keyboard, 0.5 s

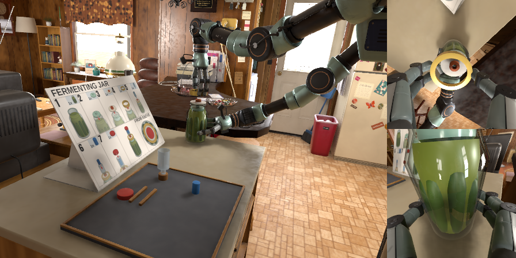R 40 345 1075, -95 24 -21, -21 0 98, 84, tips 0 -52 145, 12 49 147, -12 49 147. L 32 177 1063, 2 100 0, -32 0 95, 65, tips 0 41 145, 12 -40 146, -12 -40 147. Base. Camera 399, 2 31 95, 100 -6 0

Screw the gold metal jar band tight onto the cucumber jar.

R> x14 L> d3 f3 w8 q1 j1 x15
